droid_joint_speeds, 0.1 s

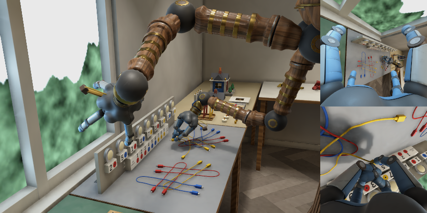R joints 9 10 6 94 32 -81 -54, 731 -249 67, 48 42 -77, 58 50 64, 0, tips 0 18 151, 14 0 177, 0 -24 111, -13 0 177. L joints -5 103 112 104 -61 -114 57, 704 454 439, 61 -61 -51, 56 -13 82, 195, tips 0 110 179, 110 0 179, 0 -110 179, -110 0 179. Torso joints 424. Base. Camera 186 1275 747, 37 -88 -29, -93 -38 -3

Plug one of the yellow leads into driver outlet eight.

[-0.12, -0.19, 0.02, 0.23, -0.58, 0.52, 1.16, 1.00, 0.000, 0.000, 0.000, 0.000, 0.000, 0.000, 0.000, 0.000, 0.000, 0.000, 0.000, 0.000, 0.00, 0.00, 0.00, 0.00, 0.00, 0.00, 0.00, 0.00, 0.000, 0.000, 0.000, 0.000, 0.000, 0.000, 0.000, 0.000, 0.000, 0.000, 0.000, 0.000, 0.000, 0.000, 0.000, 0.00]
